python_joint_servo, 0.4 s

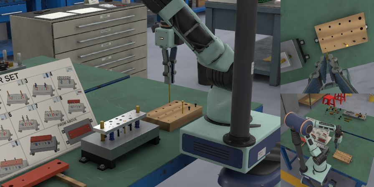R joints -74 47 -116 134 43 75 -63, 304 -68 1012, 1 -1 -100, 0 -100 1, 6. Torso joints 319. Base. Camera -624 1220 1484, 60 -73 -32, -77 -63 -1
arm.servo_j([-1.294, 0.818, -2.022, 2.331, 0.743, 1.315, -1.108])
arm.gripper.move(0.006)
torso.move(0.319)
base.move(0.000, 0.000, 0.000)

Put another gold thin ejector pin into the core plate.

arm.servo_j([-1.526, 0.970, -2.102, 2.281, 0.789, 1.516, -0.898])
arm.gripper.move(0.000)
torso.move(0.321)
